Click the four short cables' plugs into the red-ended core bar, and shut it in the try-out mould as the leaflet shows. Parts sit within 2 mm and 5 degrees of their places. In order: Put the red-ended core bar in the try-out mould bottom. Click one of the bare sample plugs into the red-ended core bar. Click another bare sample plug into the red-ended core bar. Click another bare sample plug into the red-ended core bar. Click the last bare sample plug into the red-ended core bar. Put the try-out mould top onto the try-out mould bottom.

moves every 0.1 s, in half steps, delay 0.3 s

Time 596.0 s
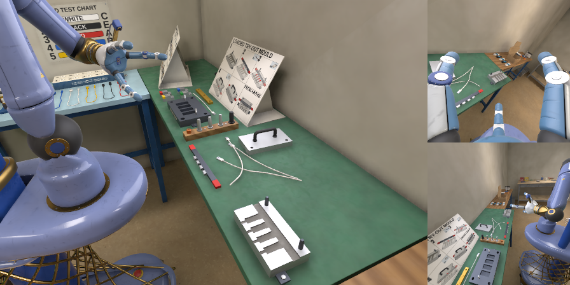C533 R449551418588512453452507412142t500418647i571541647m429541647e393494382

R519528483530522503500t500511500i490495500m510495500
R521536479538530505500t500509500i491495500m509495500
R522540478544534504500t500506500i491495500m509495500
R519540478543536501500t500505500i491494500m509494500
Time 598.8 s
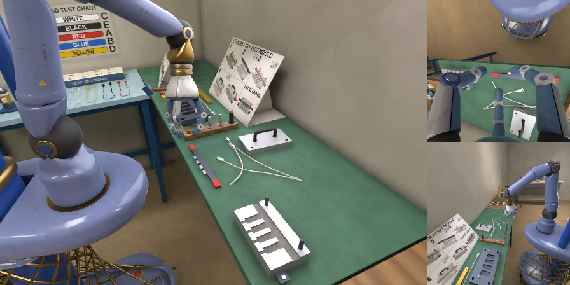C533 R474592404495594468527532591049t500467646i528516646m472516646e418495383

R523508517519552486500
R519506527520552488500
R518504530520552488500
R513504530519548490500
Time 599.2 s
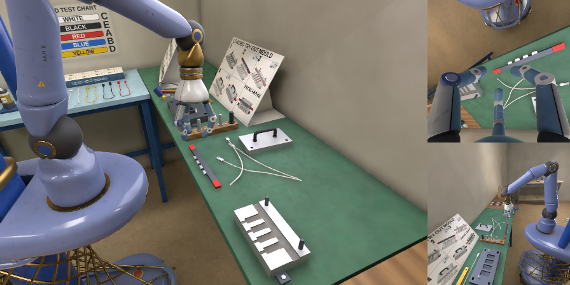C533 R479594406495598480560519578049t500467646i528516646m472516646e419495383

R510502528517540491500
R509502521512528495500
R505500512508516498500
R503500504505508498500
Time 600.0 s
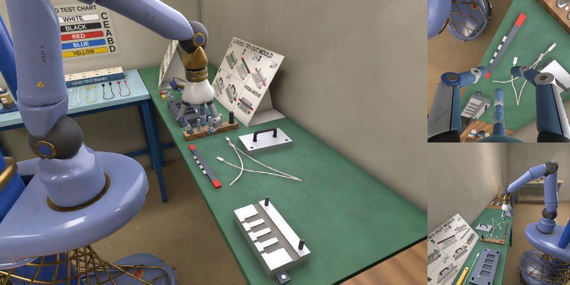C533 R484596415500600500591500542049t500467646i528516646m472516646e419495382

R500530500e501534498
R501544498e502544501
R500552500e506544501
R500550500e504542500
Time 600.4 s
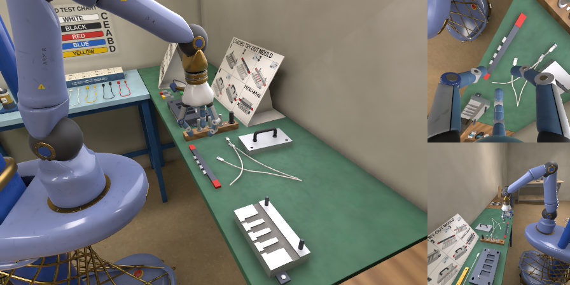C533 R484599415500600500591500542049t500467646i528516646m472516646e420499382

R500540500e500540500
R500536500e500540500
R500538500e500540500
R500536500e497540501
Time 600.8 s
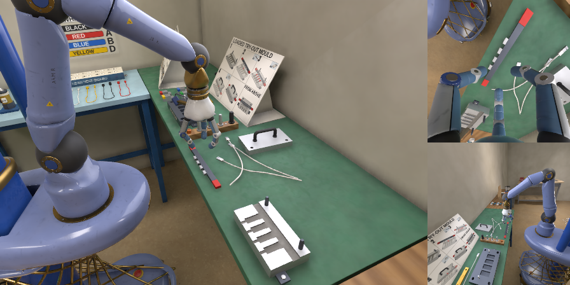C533 R484610415500600500591500542049t500467646i528516646m472516646e421508382

R500522500e493536501
hold
hold
hold
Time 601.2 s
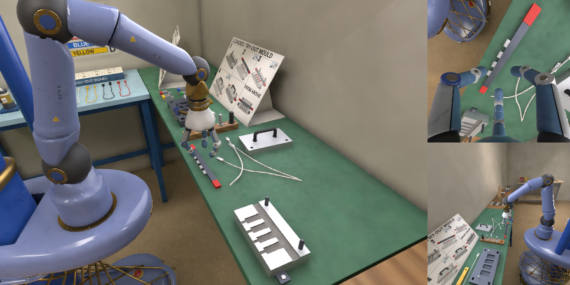C533 R484617415500600500591500542049t500467646i528516646m472516646e420517382

hold
hold
R498514503t500497500i503502500m497502500
R498526508
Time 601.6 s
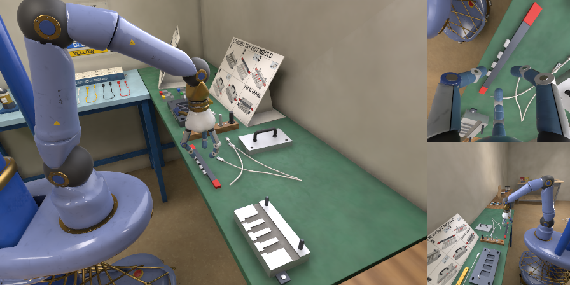C533 R484617415500600500591500542049t500467646i528516646m472516646e419517382

R496540511t500497500
R494548510498502499500
R495544509
R499532506
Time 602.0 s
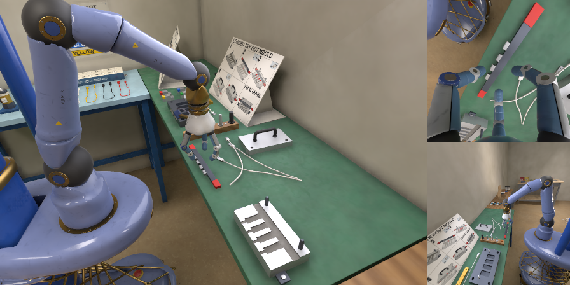C533 R483622416500600500591500542055t500465646i531518646m469518646e423518382

R499522502
R500516500
hold
hold
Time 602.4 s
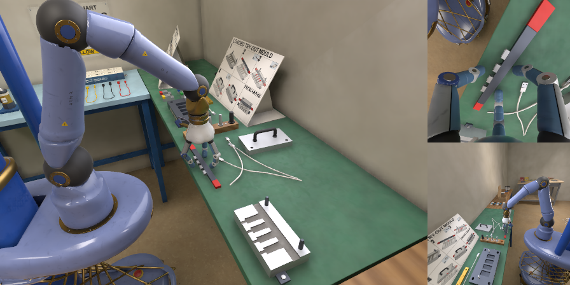C533 R483630418500600499591500541056t500464646i531518646m469518646e427519383

Rt500502501i499499501m502499501
Rt500504500i497498500m504498500
R501506498
Rt500505500i496498500m505497500
Rt500505500i497498501
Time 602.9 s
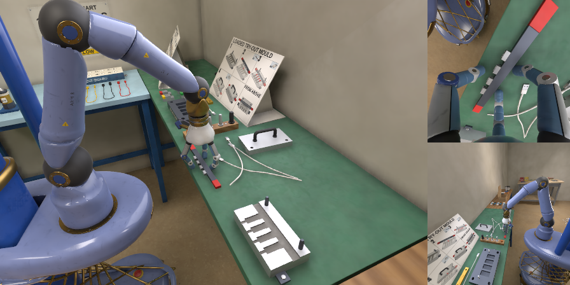C533 R483630418500600499591500541055t500464647i531518646m470518647e428519383

Ri497498501m504497500
Rt500505500i501501500m504497500
Rt500505500m505497500
Rt500505500m500499500
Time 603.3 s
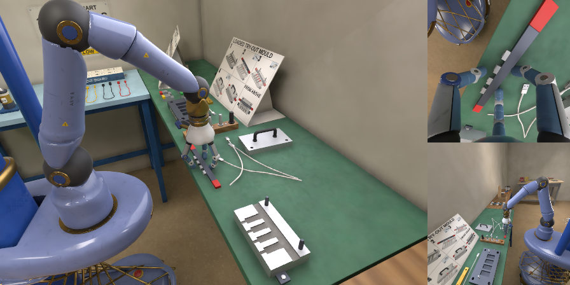C533 R483630418500600499591500541049t500468647i529516646m473516647e428519383

Rt500505500
Rt500505500
Rt500505500
Rt500505500
Rt500505500
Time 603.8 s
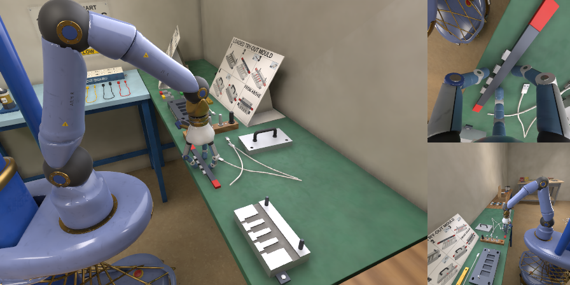C533 R483630417500600499591500541045t500473647i529517646m475516647e427519383

Rt500505500
Rt500505500
Rt500501500m500499500
Rt500509496i488492496m513491495
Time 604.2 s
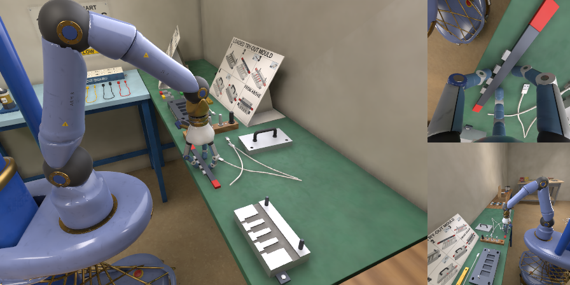C533 R483630417500600499591500541041t500478647i529517646m475516647e427519383

Rt500518491i476485489m525484487
R502506501t500525486i469482483m532480480
Rt500521488i477486487m524484484
Rt500525486i486486491m515484489
Rt500524487i492485494m509483492
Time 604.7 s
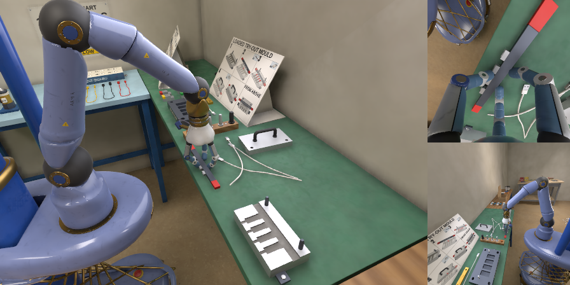C533 R483631418500600499591500541025t500483645i520513643m483512644e428519383

Ri493485494
Ri493484493m508482491
hold
Rt500525486i494483493m508481491
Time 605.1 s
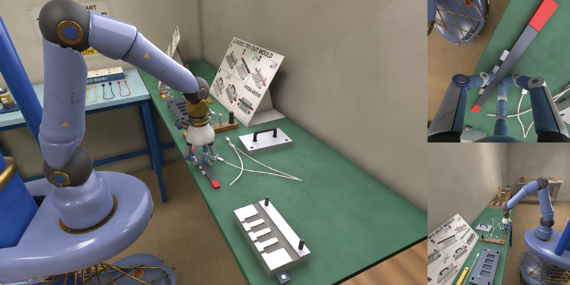C533 R483631418500600499591500541012t500484645i507512639m495511640e428519383

hold
Rt500525485i495483493m507481491
hold
Ri496483493m506480491
hold
Rt500526485i497482494m505480492
hold
Rt500526484m504480492
hold
Rt500527484i499482495m503479493
R498504499
R498496499i500481495m502479493
R498486499
R501468498t500525486i488487489m513485487
R503446495501500498500
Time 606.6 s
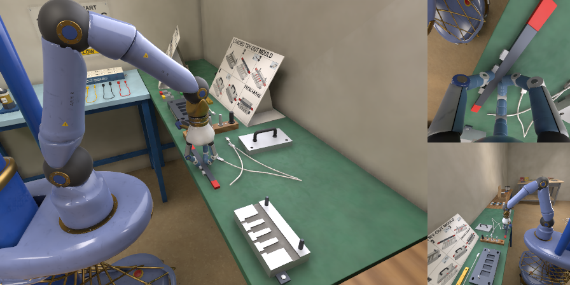C533 R483630418501600500591499541012t500483645i507511640m496511640e427519383

R507426488503500495500i486487488
R514412478503500490500
R520404468503500486500t500522487i486485487m512482486
R527402460505500482500
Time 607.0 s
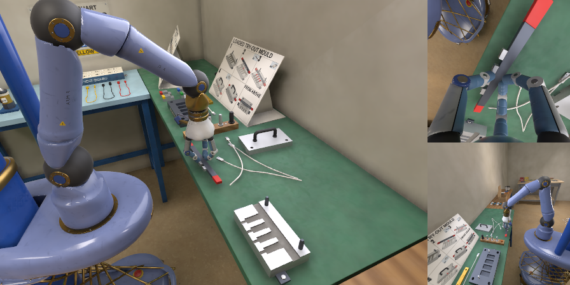C533 R483622417502600500591499541012t500485645i509512641m497512641e420517382

R534406450505500478500
R543418444503502474500
R552434435501502469500
R561450427501502466500
